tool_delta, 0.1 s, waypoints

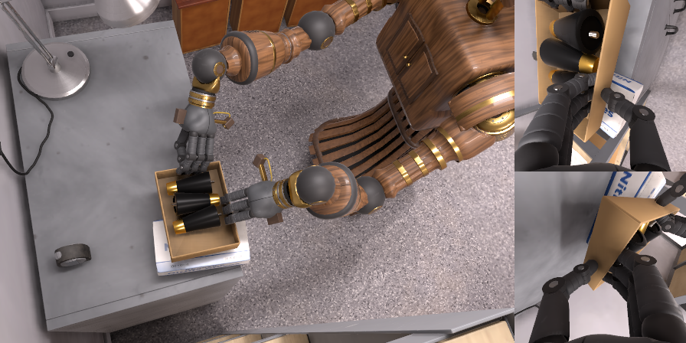R -19 1005 363, -17 56 -81, 55 -63 -55, 1, tips 0 -12 143, 23 9 145, 0 7 146, -23 6 146. L 86 1004 266, -63 78 -3, 74 61 28, 0, tips 0 10 144, 23 -7 146, 0 -7 146, -23 -7 146. Camera 2020, 13 93 33, 99 -14 0

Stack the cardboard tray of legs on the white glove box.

R504514513498500500499t500518492i500491496m500489495r500489495 L480502498501501501500t500480490i500511495m500512495r500512495
